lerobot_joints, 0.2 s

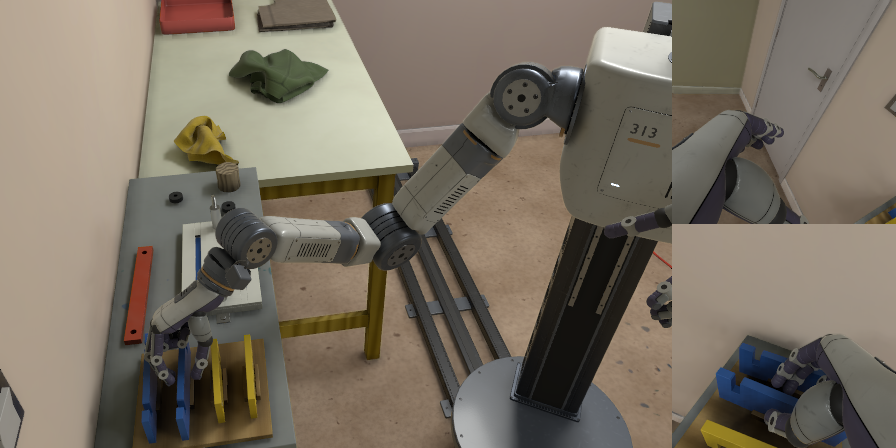R joints 21 29 28 89 17 -72 34, 584 -585 66, 40 19 -89, 56 -83 8, 22, tips 15 28 125, 24 65 125, 6 65 125, -10 40 66, -21 39 60. L joints 95 25 -70 138 45 -97 148, 434 -48 358, 36 -75 -56, -91 -42 -3, 96, tips 15 12 123, 21 -106 124, 4 -106 125, -13 -107 122, -28 -104 102. Torso joints 698. Base. Camera 999 -171 811, -71 -29 -64, -38 92 1
{"right_j1.pos": 20.6, "right_j2.pos": 29.0, "right_j3.pos": 28.3, "right_j4.pos": 88.7, "right_j5.pos": 17.2, "right_j6.pos": -72.3, "right_j7.pos": 34.5, "right_grip.pos": 23, "right_thumb_x.pos": 15.1, "right_thumb_y.pos": 27.9, "right_thumb_z.pos": 124.5, "right_index_x.pos": 23.6, "right_index_y.pos": 65.0, "right_index_z.pos": 125.3, "right_middle_x.pos": 6.0, "right_middle_y.pos": 64.9, "right_middle_z.pos": 125.5, "right_ring_x.pos": -10.0, "right_ring_y.pos": 40.1, "right_ring_z.pos": 66.3, "right_little_x.pos": -21.5, "right_little_y.pos": 39.1, "right_little_z.pos": 60.1, "left_j1.pos": 95.4, "left_j2.pos": 25.2, "left_j3.pos": -70.0, "left_j4.pos": 137.8, "left_j5.pos": 45.0, "left_j6.pos": -97.3, "left_j7.pos": 147.8, "left_grip.pos": 100, "left_thumb_x.pos": 15.0, "left_thumb_y.pos": 12.0, "left_thumb_z.pos": 123.1, "left_index_x.pos": 21.1, "left_index_y.pos": -105.6, "left_index_z.pos": 124.2, "left_middle_x.pos": 4.0, "left_middle_y.pos": -106.2, "left_middle_z.pos": 125.3, "left_ring_x.pos": -12.6, "left_ring_y.pos": -106.9, "left_ring_z.pos": 121.5, "left_little_x.pos": -28.2, "left_little_y.pos": -104.4, "left_little_z.pos": 102.2, "t1.pos": 698.0, "forward.pos": 0.0, "left.pos": 0.0, "turn_left.pos": 0.0}

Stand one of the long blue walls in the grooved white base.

{"right_j1.pos": 20.2, "right_j2.pos": 28.7, "right_j3.pos": 28.3, "right_j4.pos": 88.3, "right_j5.pos": 17.1, "right_j6.pos": -71.4, "right_j7.pos": 34.4, "right_grip.pos": 23, "right_thumb_x.pos": 15.0, "right_thumb_y.pos": 28.1, "right_thumb_z.pos": 124.5, "right_index_x.pos": 23.7, "right_index_y.pos": 64.8, "right_index_z.pos": 125.4, "right_middle_x.pos": 6.0, "right_middle_y.pos": 65.0, "right_middle_z.pos": 125.5, "right_ring_x.pos": -10.1, "right_ring_y.pos": 40.1, "right_ring_z.pos": 66.3, "right_little_x.pos": -21.1, "right_little_y.pos": 38.3, "right_little_z.pos": 59.6, "left_j1.pos": 95.4, "left_j2.pos": 25.2, "left_j3.pos": -70.0, "left_j4.pos": 137.8, "left_j5.pos": 45.0, "left_j6.pos": -97.3, "left_j7.pos": 147.8, "left_grip.pos": 100, "left_thumb_x.pos": 15.0, "left_thumb_y.pos": 12.0, "left_thumb_z.pos": 123.1, "left_index_x.pos": 21.1, "left_index_y.pos": -105.6, "left_index_z.pos": 124.2, "left_middle_x.pos": 4.0, "left_middle_y.pos": -106.2, "left_middle_z.pos": 125.3, "left_ring_x.pos": -12.6, "left_ring_y.pos": -106.9, "left_ring_z.pos": 121.5, "left_little_x.pos": -28.2, "left_little_y.pos": -104.4, "left_little_z.pos": 102.2, "t1.pos": 698.0, "forward.pos": 0.1, "left.pos": 0.1, "turn_left.pos": 0.0}
